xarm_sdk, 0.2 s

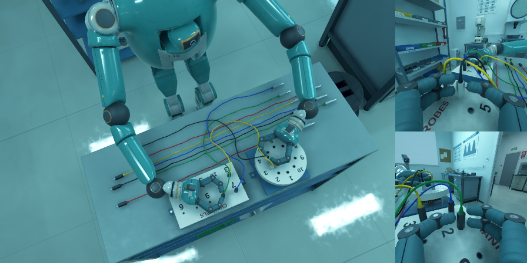R 706 -77 76, 46 88 -10, 89 -46 7, 17, tips 0 -17 129, 12 17 130, -12 17 130. L 651 108 102, 44 -89 -12, -90 -43 -6, 18, tips 0 18 129, 12 -17 130, -12 -17 130. Base. Camera 863 -158 1121, -37 8 -93, 37 93 -7
right.set_servo_cartesian([705.6, -76.6, 76.4, 144.1, -82.8, 98.3])
right.set_gripper_position(114)
right.move_thumb(0.0, -17.4, 129.0)
right.move_index(11.5, 16.7, 130.4)
right.move_middle(-11.5, 16.6, 130.4)
left.set_servo_cartesian([651.1, 107.9, 102.1, -152.6, -81.9, -91.6])
left.set_gripper_position(119)
left.move_thumb(0.0, 18.0, 129.4)
left.move_index(11.5, -16.8, 130.5)
left.move_middle(-11.5, -16.7, 130.3)
base.move(0.0, 0.0, 0.0)

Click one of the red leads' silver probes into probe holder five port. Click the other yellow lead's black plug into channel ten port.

right.set_servo_cartesian([700.8, -84.7, 93.3, 144.3, -82.8, 98.2])
right.set_gripper_position(113)
right.move_thumb(0.0, -17.9, 129.5)
right.move_middle(-11.5, 17.2, 130.7)
left.set_servo_cartesian([647.7, 115.3, 117.7, -151.5, -81.8, -92.6])
left.set_gripper_position(117)
left.move_thumb(0.0, 18.3, 129.5)
left.move_index(11.5, -17.4, 130.6)
left.move_middle(-11.5, -17.3, 130.4)
base.move(-0.2, 0.1, 0.0)
